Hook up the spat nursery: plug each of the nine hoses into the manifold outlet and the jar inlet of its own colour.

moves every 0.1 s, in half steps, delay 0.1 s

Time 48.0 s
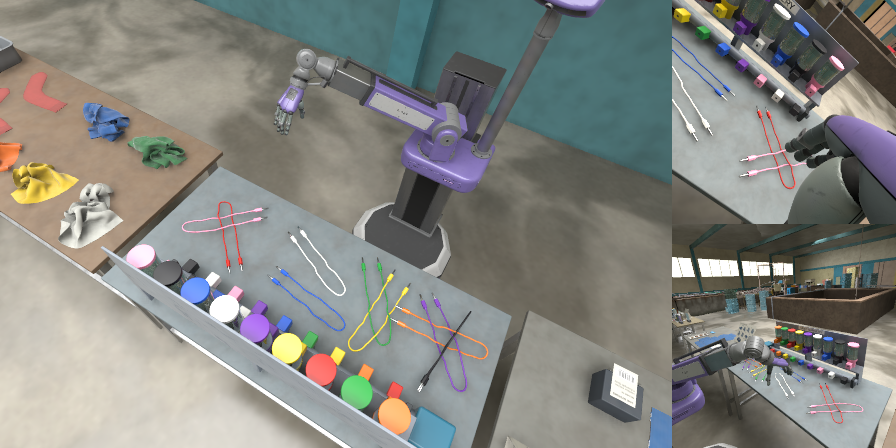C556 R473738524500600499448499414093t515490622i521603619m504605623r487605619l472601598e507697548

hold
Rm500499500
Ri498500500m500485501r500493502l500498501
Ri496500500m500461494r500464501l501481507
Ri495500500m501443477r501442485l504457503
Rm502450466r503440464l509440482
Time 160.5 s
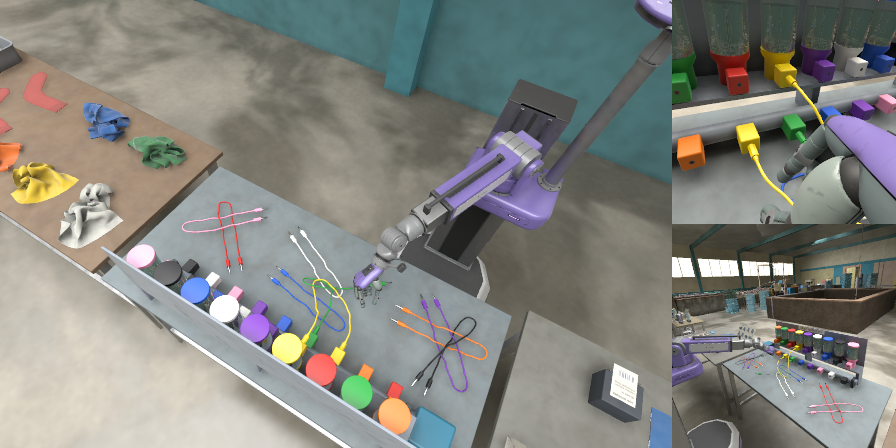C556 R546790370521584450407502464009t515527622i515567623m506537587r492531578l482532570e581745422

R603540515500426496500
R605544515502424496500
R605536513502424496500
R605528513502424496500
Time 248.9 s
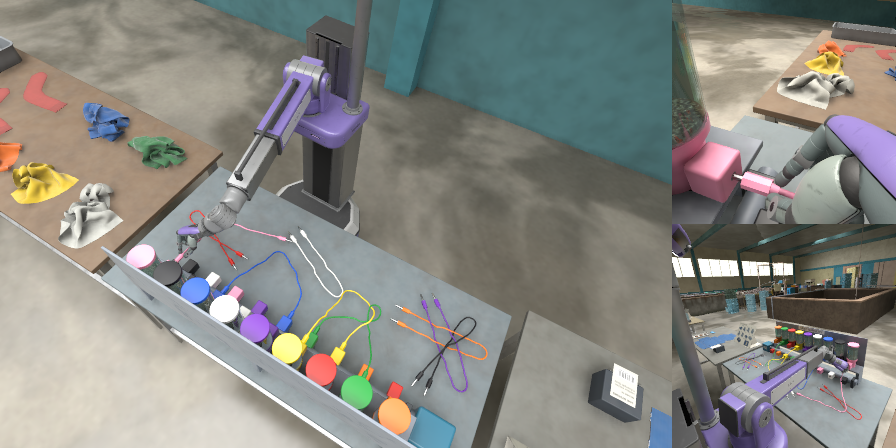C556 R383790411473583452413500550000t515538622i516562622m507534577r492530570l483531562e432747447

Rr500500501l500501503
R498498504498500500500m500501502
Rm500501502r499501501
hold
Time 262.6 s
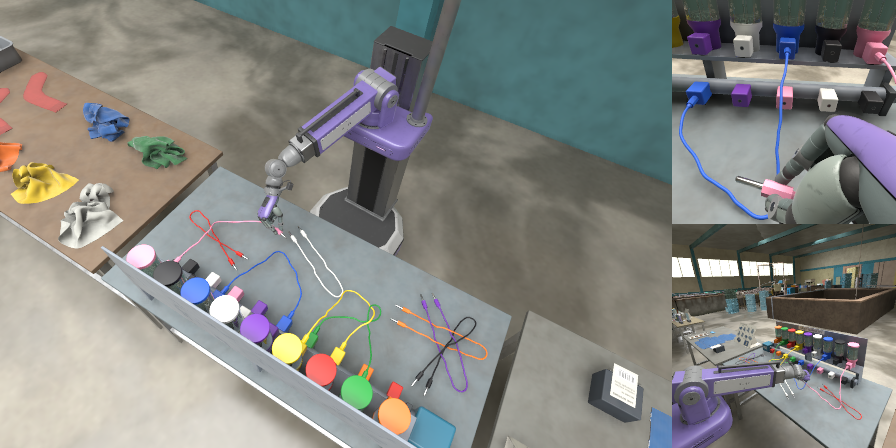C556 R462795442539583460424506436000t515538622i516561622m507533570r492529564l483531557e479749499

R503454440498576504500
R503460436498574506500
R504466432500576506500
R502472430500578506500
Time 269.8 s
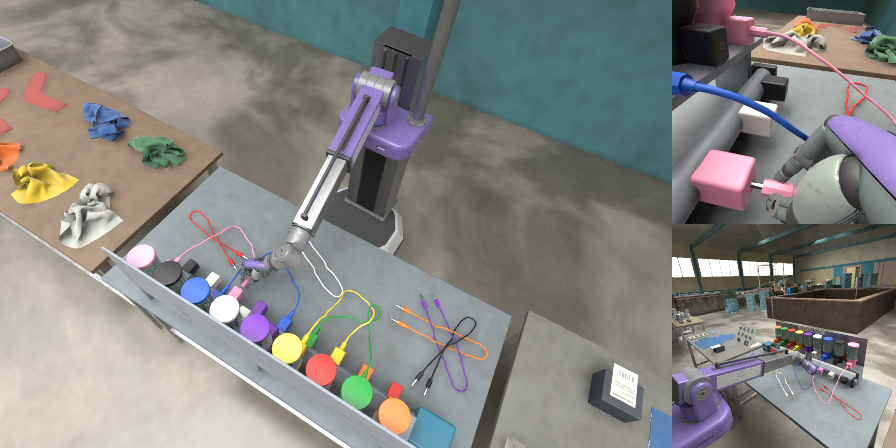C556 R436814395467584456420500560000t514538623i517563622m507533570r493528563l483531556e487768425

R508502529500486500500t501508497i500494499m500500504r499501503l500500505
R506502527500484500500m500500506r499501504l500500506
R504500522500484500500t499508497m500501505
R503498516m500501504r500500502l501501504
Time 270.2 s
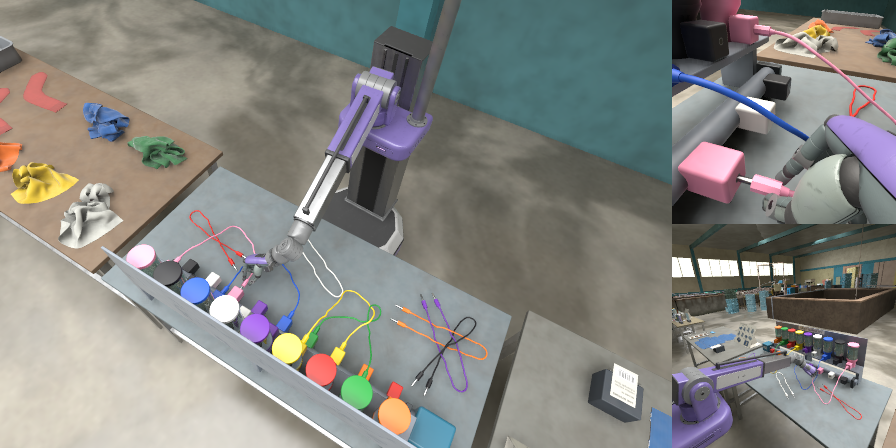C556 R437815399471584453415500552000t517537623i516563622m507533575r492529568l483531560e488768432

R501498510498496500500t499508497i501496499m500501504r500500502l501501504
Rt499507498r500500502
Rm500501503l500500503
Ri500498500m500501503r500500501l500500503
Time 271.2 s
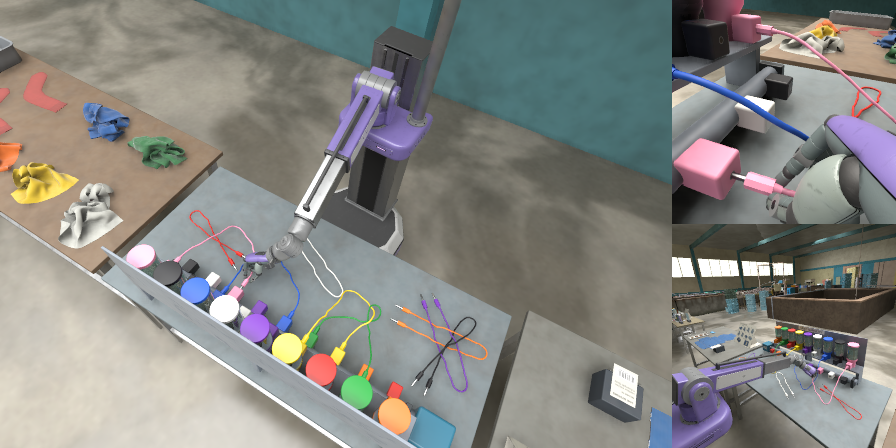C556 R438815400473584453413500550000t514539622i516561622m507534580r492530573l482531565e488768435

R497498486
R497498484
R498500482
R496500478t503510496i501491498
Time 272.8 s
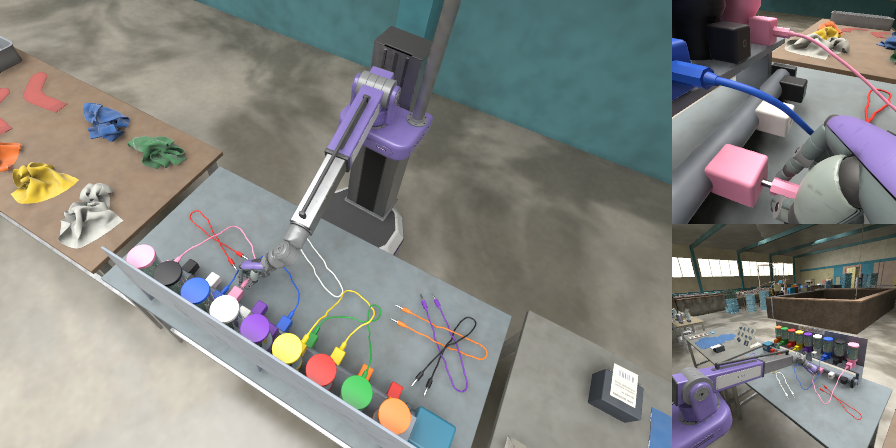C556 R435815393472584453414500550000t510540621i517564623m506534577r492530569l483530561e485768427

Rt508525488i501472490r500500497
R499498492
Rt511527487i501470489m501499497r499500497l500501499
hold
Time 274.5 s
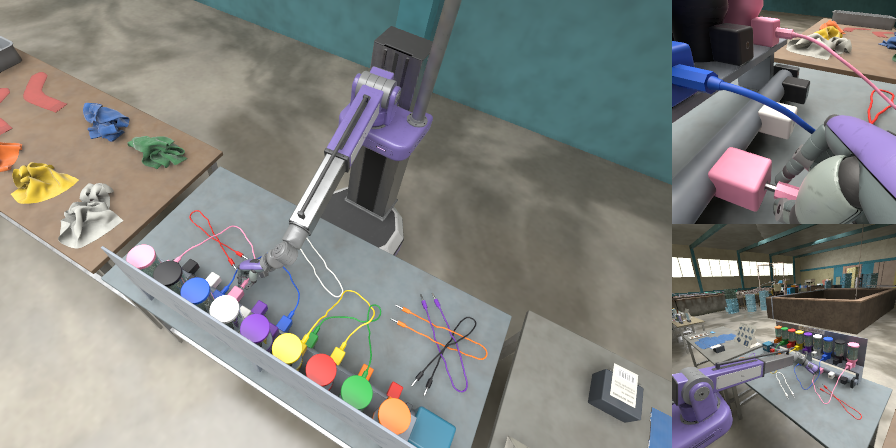C556 R434814392473584453413500550000t507539622i516562622m507533571r492529564l482531557e484768427

hold
R500498502
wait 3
R498500504498500500500t512530485i505470488r500500499
R498504506t511521491i504478493m500500503r500500503l501500503
Rt509504498i500493499m500501510r500499507l500500505
Rt508493500i499502500m500502513r499501508l500501508
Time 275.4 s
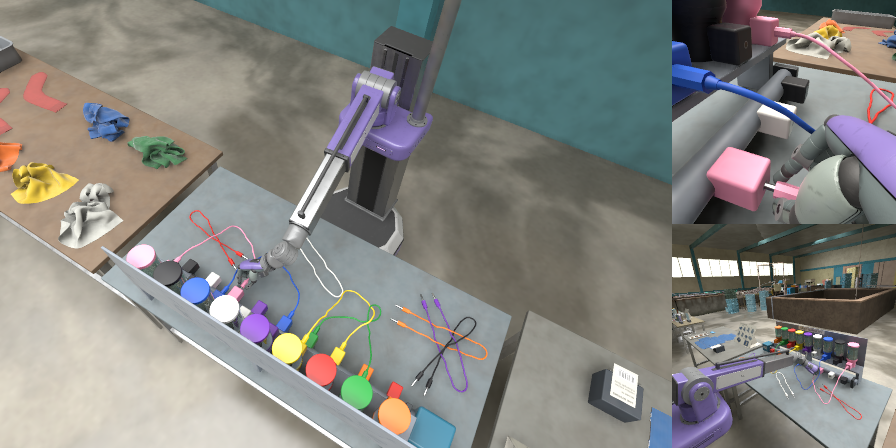C556 R434815393473584452413500550000t508539622i519562622m507533572r492529566l483531558e484768427

Rt507492500i497503500m500501507r499501506
Rt505493500i498503500m499503508
R501498506t502496500i498502500r500501503l500501502
R503496512t500499500i498502500r500501503l500501502
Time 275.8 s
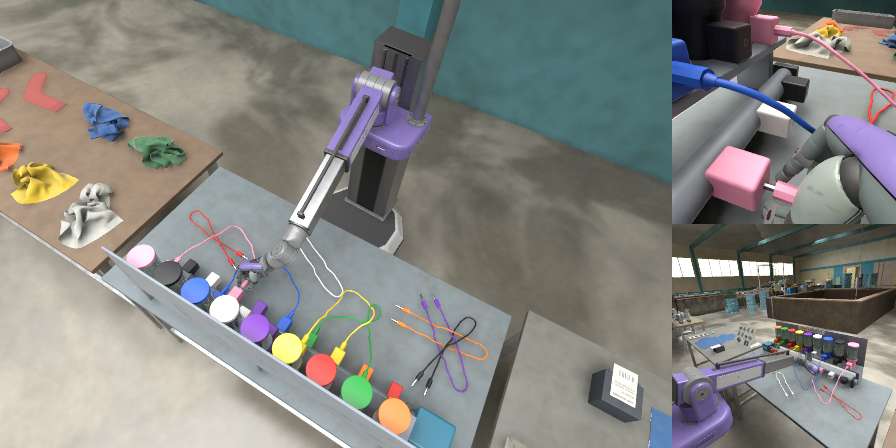C556 R434815392473584452413500550005t516530622i516564623m506535584r491530573l482532565e484769427

R506496519t499501500m500500501r500501503l500501502
R510496523r500501503l500500505
R514498527i499500500l500500504
R514498527l500500503
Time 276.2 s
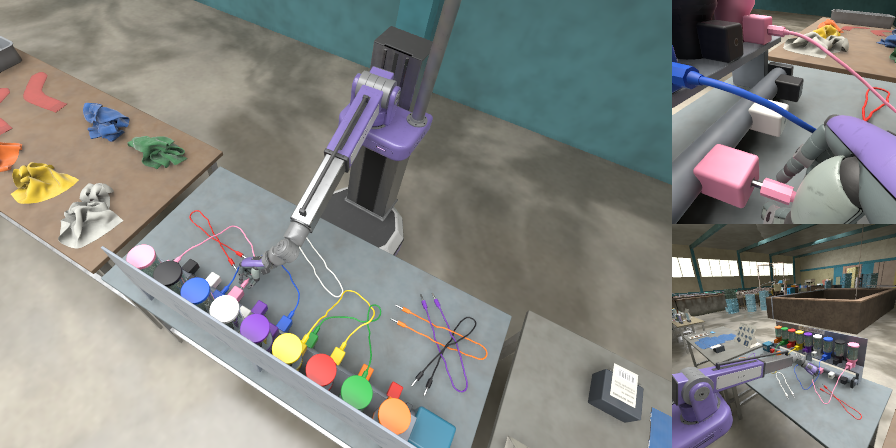C556 R435815396473584452413500550006t515530622i515566623m506536587r492531577l482532569e485768430

R510498523i500499500
R507498515
R503498508i500499500
hold
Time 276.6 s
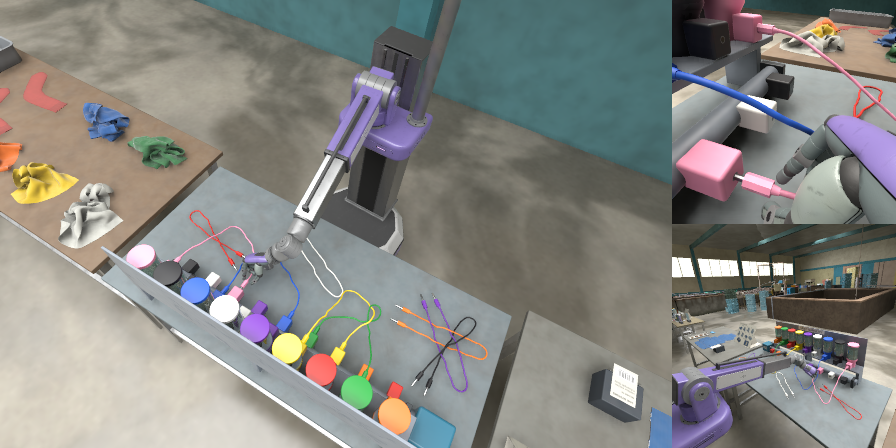C556 R437815399473584452413500550005t515530622i515565623m506536587r492532578l482532570e487768434

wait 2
Rt500503500i501497499
Rt500505500i501495499
Ri500499500
Rt500504500i499503501
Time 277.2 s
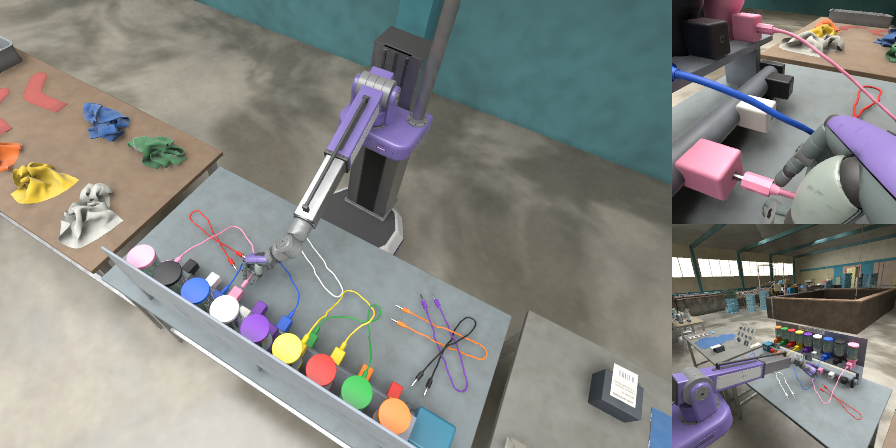C556 R437815400473584452413500550000t515534622i516561622m506536587r492532578l482532570e487768434

Rt500504500i500503501
Rt500504500i500498500
Rt500504500i501496499
Rt500499500i501495499
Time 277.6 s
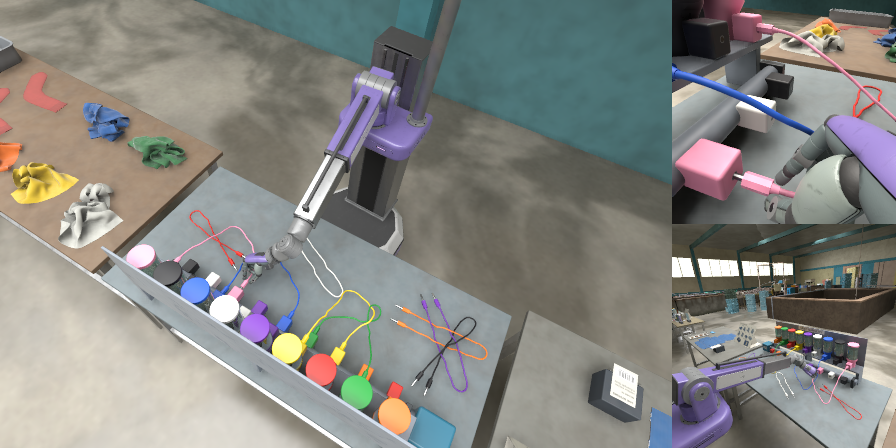C556 R437815399473584452413500550000t515538622i516563622m506536587r492532578l482532570e487768434

Rt500499500
Ri499504501
Ri499504501
hold
Ri500497500
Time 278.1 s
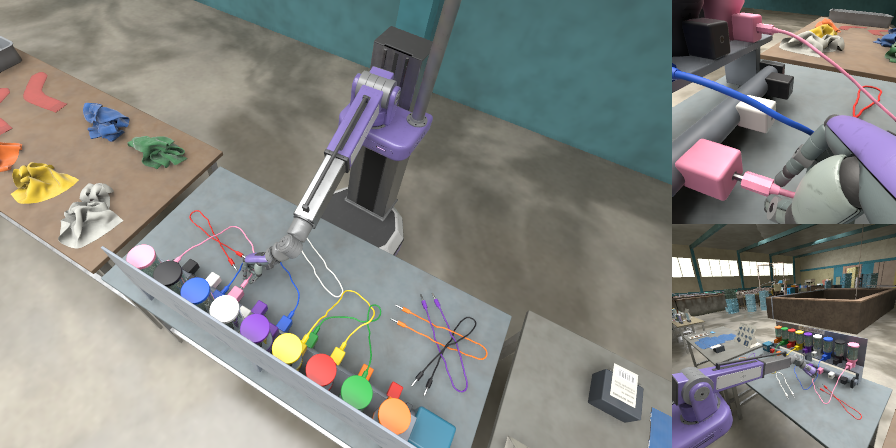C556 R437815400473584452413500550000t515537622i516563622m506536587r492532578l482532570e487768434

Ri501496499
Ri501495499
hold
Ri499504501
R498498500i499504501
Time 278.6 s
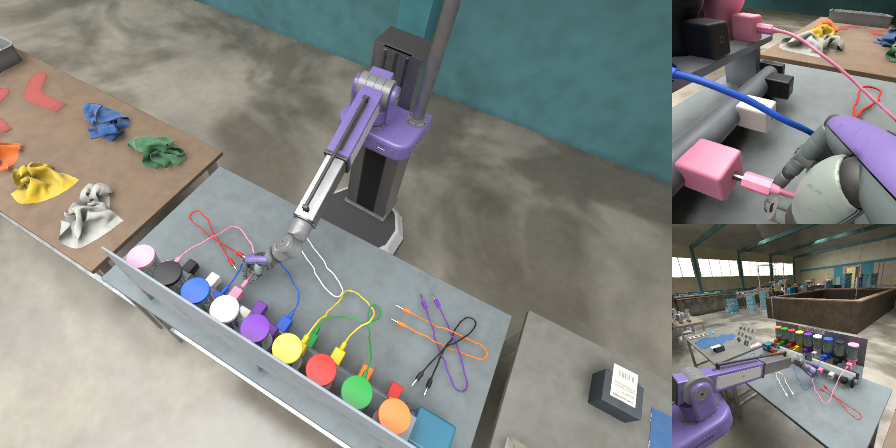C556 R437815400473584452413500550000t515537622i517559622m506536587r492532578l482532570e487768434

R496498496i499502501
R497498492i500497500
R497496488i501496499
R497496486t501503499i500499500
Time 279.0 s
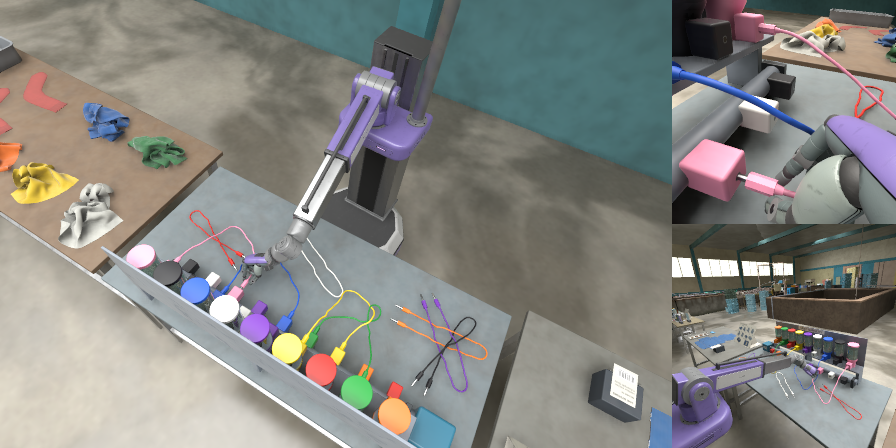C556 R437815398473584452413500550000t514536622i516562622m506536587r492532578l482532570e487768433

R497498486t502513495i502489497m500500498r500499498l501500499
R499498486t504524489i504477492m500498496r500499496l501499496
R499500484t505530484i506468487m500498496l502499496
R498498482500498500500t506532482i506465485m500498496r500499496l502499496
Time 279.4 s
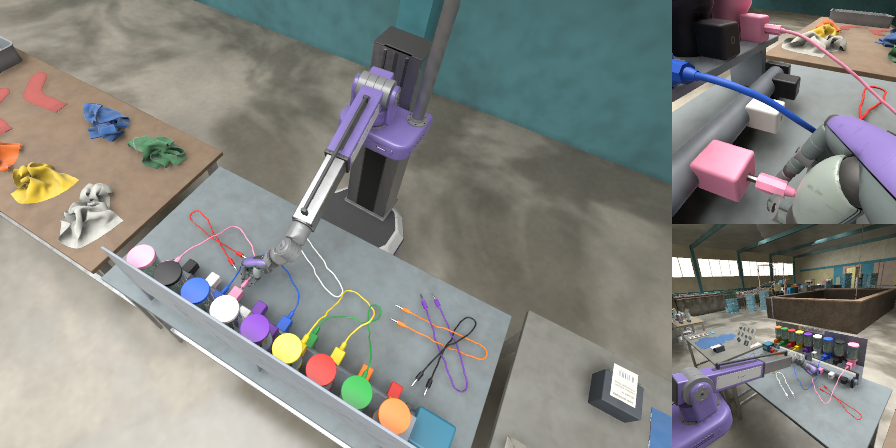C556 R437815396473584453414500550000t513539621i516563622m506536585r492531576l482532568e486768431

R496498480i507465485m501498496r500499496l501500496
R494498479m501498496r500499496l501499496
R490500481t509529484m501498496r500499496l501499496
R488498481t509529484m500499496r500499496l501500496
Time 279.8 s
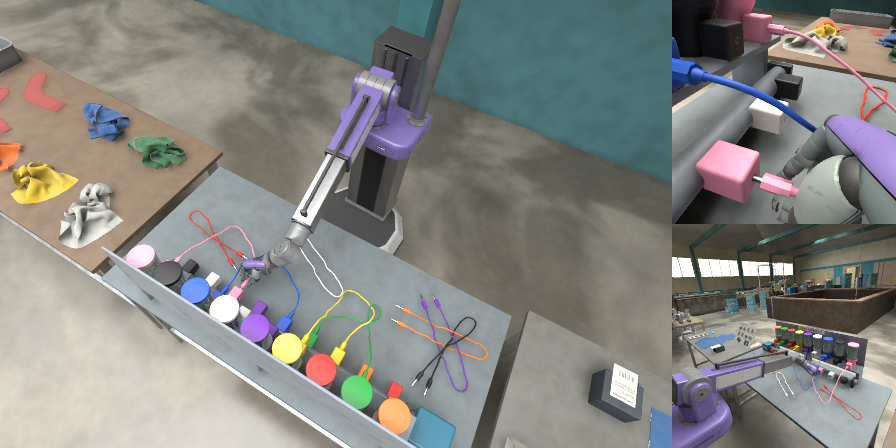C556 R436815395473584453414500550000t510541620i516563622m506535582r492530572l484531562e486769429

R490496479
R492496477m500499496r500499496l500500498
R496496482
R497496484t512530484m500499496r500500496l500500498
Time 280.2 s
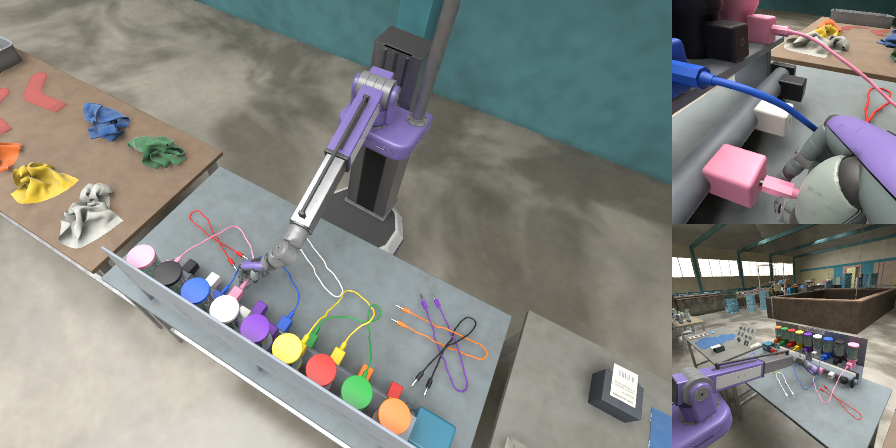C556 R435815393473584453414500550000t507541620i516562622m506536579r492529568l484530559e484768427

hold
Rm500499496r500500497
Rm501499496r500500497
hold
R500498500500500500500m500499497
R500498498500498500500
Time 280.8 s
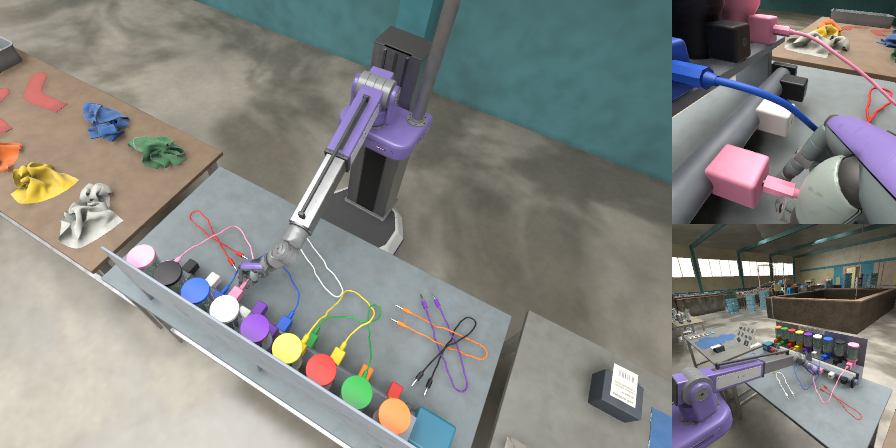C556 R434815393473584453414501551000t506541620i516562622m507535574r492528565l483531556e484769427

R499496494m500499497
R500496498
R500496504
R500496506
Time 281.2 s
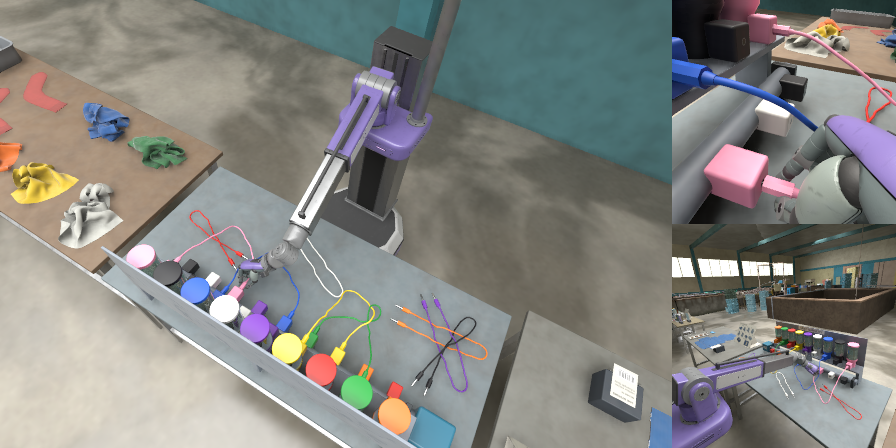C556 R434815393473584453414500550000t507541620i516561622m507534571r492528564l483531556e484769427

R499496508
hold
Rt511532482i507466484m500499499
hold
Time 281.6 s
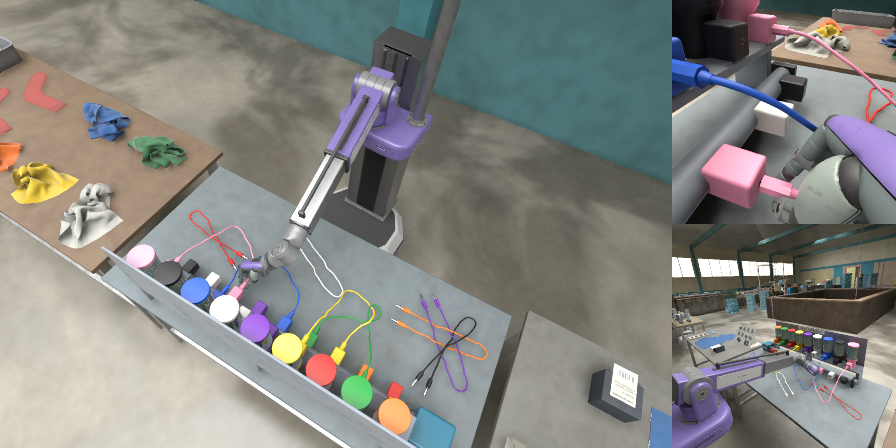C556 R434815393473584453413500550000t509540621i516560622m507533570r492528564l483531556e484768428

hold
R501496506t510525488i505474490m500500499
R501496506498500502500t508519493i503481494
Rt507515495i502485496
R501496508500500500500t507512496i502488497
R503496510t506511497i501491498
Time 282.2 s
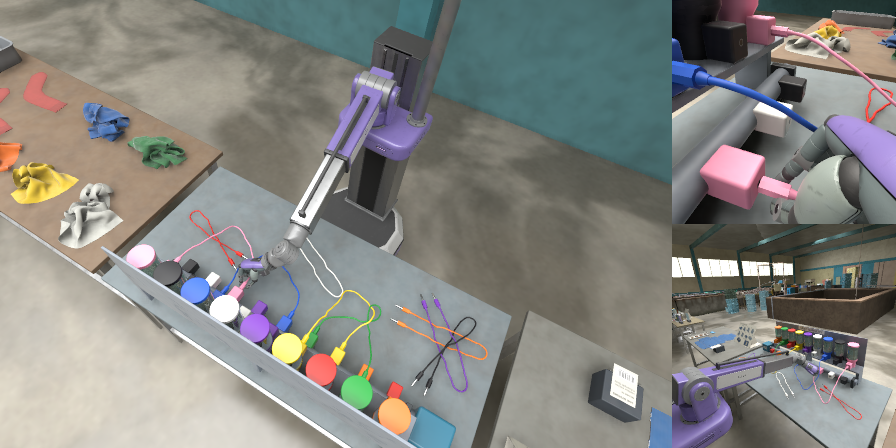C556 R434815394472583452413500550000t510538622i516560622m507533570r492528564l483531556e485769429

R507496515t505510497i501493498m500500501l500500502
R508496519t504509498i501494499m500500503r499501500l500500503
R508494521t503508498i501495499m500500505r499501502l500500505
R508494521t501507498i501496499m500501506r500501503l501501505
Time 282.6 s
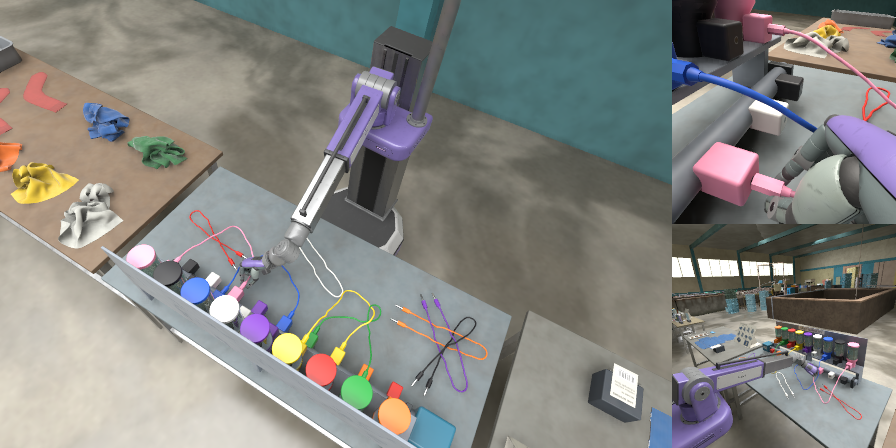C556 R435816396473584452413500550000t515537623i516560622m507533572r492529565l483531557e485769430

R508494519i500496499m500501505r500501503l501501505
Rm500501504r500500503l500501505
R501498506498500500500m500501504
R500498504m500501504r500500502l500500504
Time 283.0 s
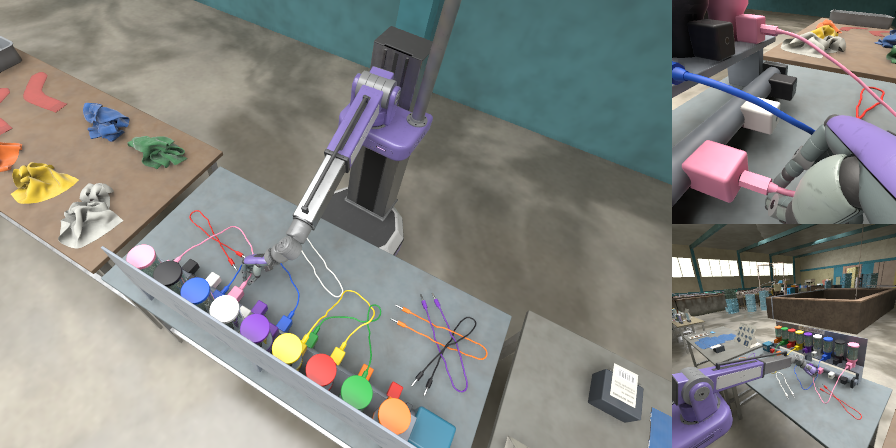C556 R437815398473584452413500550000t515539623i516558621m507534577r492530571l483531563e487768433

Ri500499500m500501504
Rt500504499
Rm500500503r499500500l500500502
hold
R498498500t500510496i501492498
R496498496502500500500t502519492i503484495m499500500r500500498l501500499
R497496492t503527486i504475490m500499497r500499496l501500497
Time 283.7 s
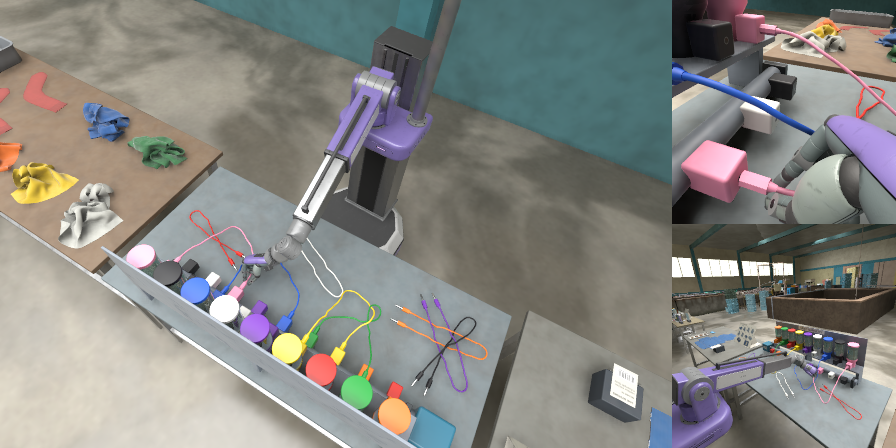C556 R437815398473583452413500550000t515539623i516557621m507534580r491530574l482531566e487768433

R497496488t505532482i506471486m500499496l502500496
R497496484t506535479i506468483m500499496r500499496l502500496
R498496480t507538477i507465480m500499496r500499496l501500496
R498496478t508537477m500499496r500499496
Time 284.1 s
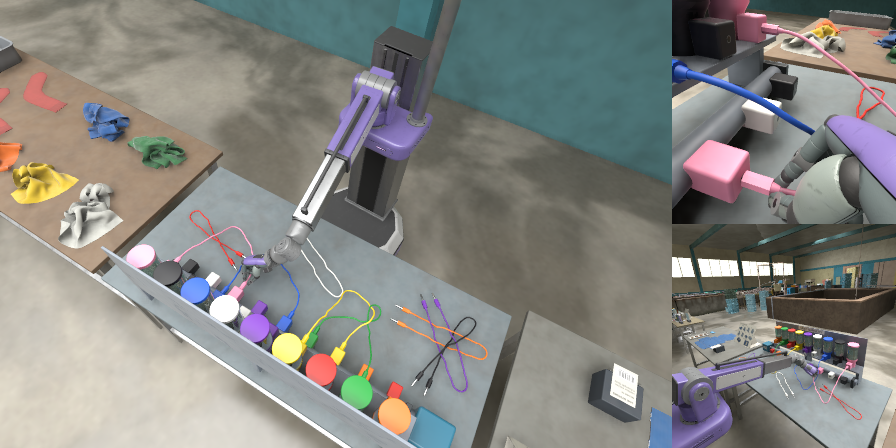C556 R436815397473584453414500550000t513542621i517555621m506534577r492529570l483531561e486769431

R498496476m501499496r500500496l500500497
R498496474r500500496
R498496474
R494496471498496500500
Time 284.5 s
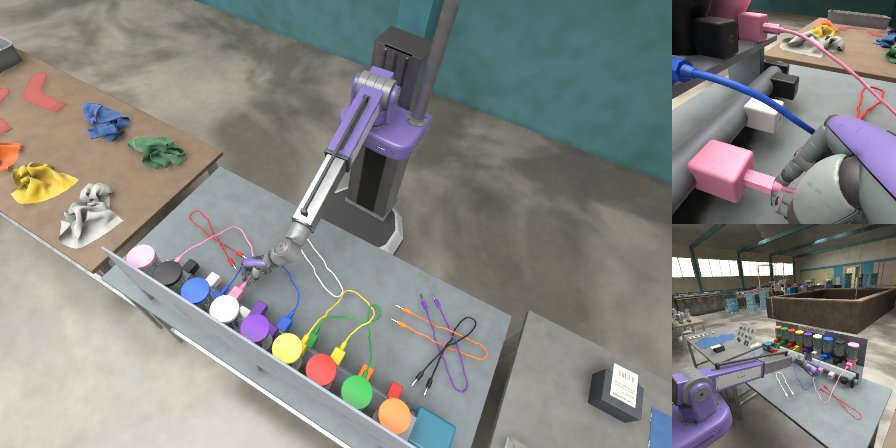C556 R436816396472584454414500551000t512544621i517556621m507535575r492528566l483531557e486769430

R490496471
R488494471m500499497r500501498
R490492471
hold
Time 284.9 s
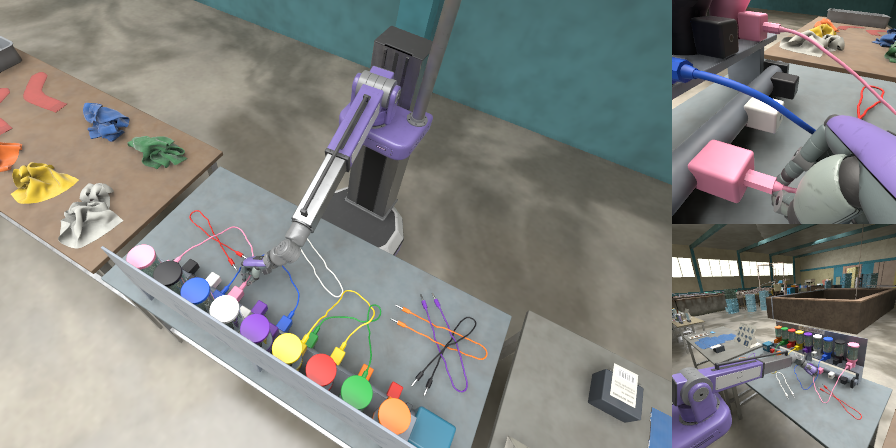C556 R436816396472584454414500551000t511544621i516557621m507535574r492529564l483531557e486769429

R493492469
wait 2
R495498488500498500500t509531482i507467483m500499499r499500500l500500502
R494494479498494502500t506513492i503482493m500499505r500500503l501499504
R496492482t504492500i500503501m500499509r499502510l500500509
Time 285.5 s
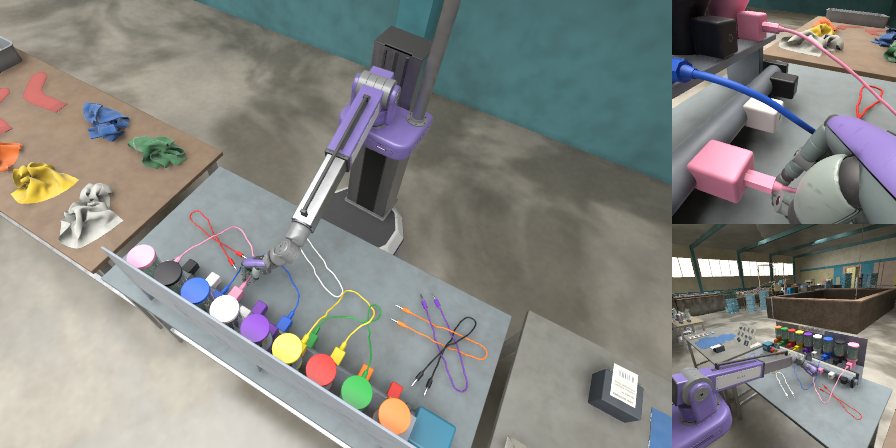C556 R436816396472584454415500552000t511544621i517557621m506535573r492529565l482531557e486769429

R499490490t504484501i499510501m500501508r500501508l500502512
R502490502t504483501i498510501
R507490517t503486501i499506501m500502507r500501503
R510476529t501496500r500501503
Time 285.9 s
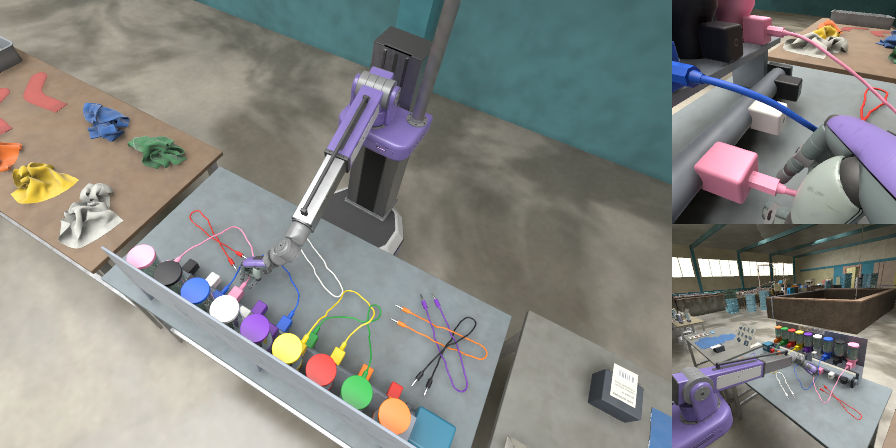C556 R436814396473584453413500550007t515529621i515567623m506535581r492530575l482532568e486768430

R511462535500498500500t500501500m500501504l500501502
R503444538500490498500
R491430541500480498500i500499500
R470418546498464498500i500498500
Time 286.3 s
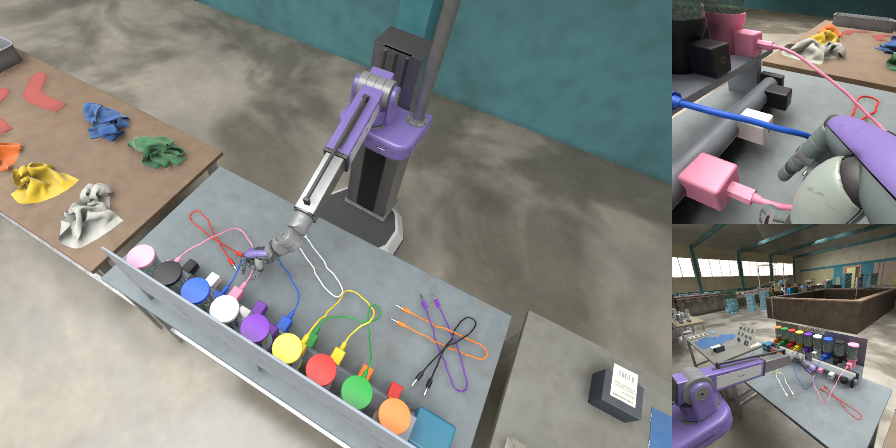C556 R438806402476584452411501546010t516527622i515570623m506536586r492531578l482533570e488762437

R458420551498454498500i500498500
R443434555498444496500
R437456557498438496500i500499500
R433490559498434496500
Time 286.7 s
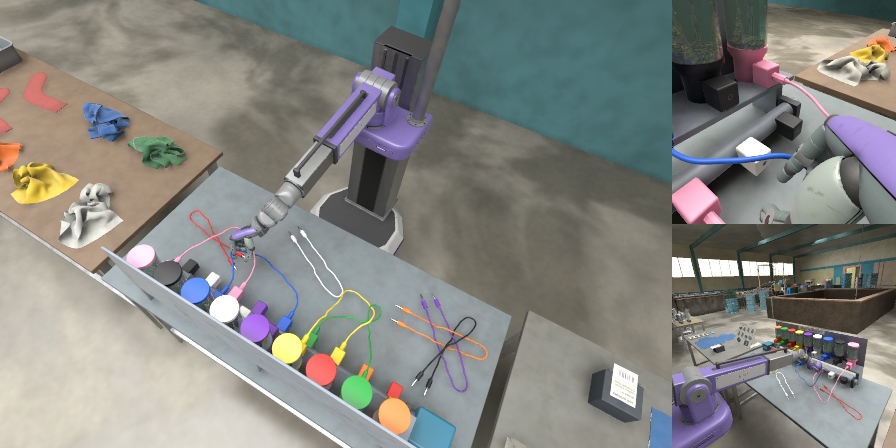C556 R430793412495584446401503515009t516528622i515567623m506536586r492531578l482533570e478749455

R431522558498432496500
R431550558498434496500
R435566555498436496500
R442572547498442496500
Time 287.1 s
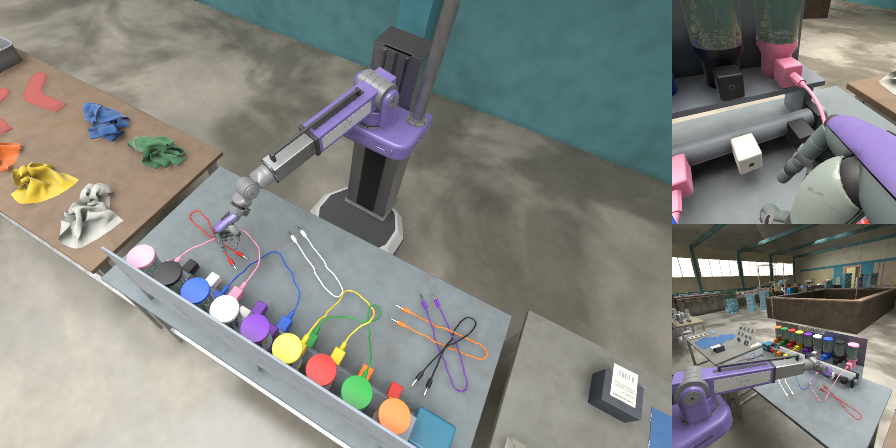C556 R418798423521584449405506470009t516528622i515567623m506536586r492531578l482533570e455751475

R451570540498450496500
R465554529498464498500
R478536520500476500500
R491516509500488500500
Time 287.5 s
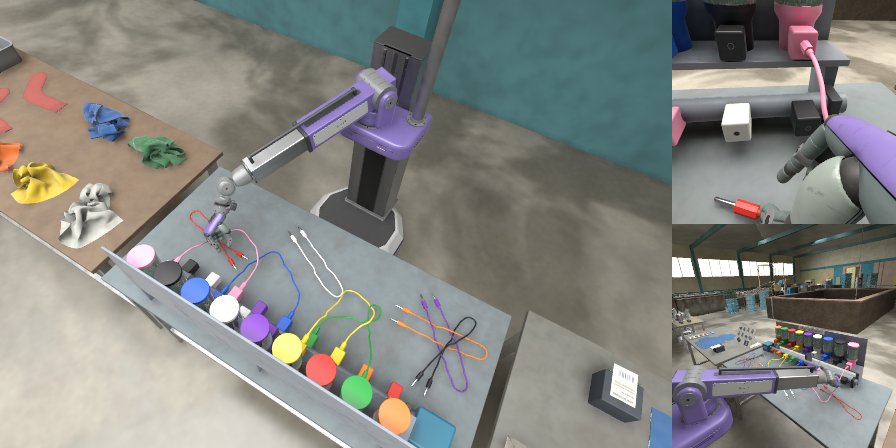C556 R410811430537582457418507443009t516528622i515567623m506536586r492531578l482533570e433762484

Rr499500500
R502500502
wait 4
R502498500
Rr501500500
